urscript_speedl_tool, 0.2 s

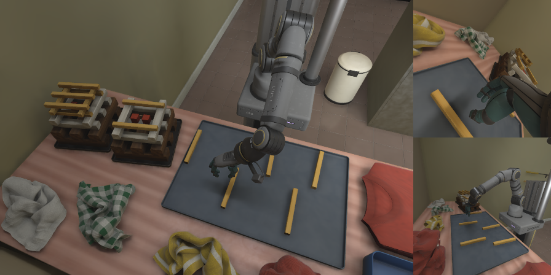R 30 711 392, 0 100 0, -97 0 22, 27, tips 13 19 105, 18 59 106, 3 59 105. Base. Camera 790, -3 80 60, 100 3 0

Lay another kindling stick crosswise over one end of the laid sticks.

speedl(in_tool([0.011, -0.062, 0.062, -0.03, -0.01, 0.36]), a=5)
rq_move(168)
set_thumb([0.000, 0.000, 0.000])
set_index([0.000, 0.000, 0.000])
set_middle([0.000, 0.000, 0.000])
set_base([0.000, 0.000, 0.00])
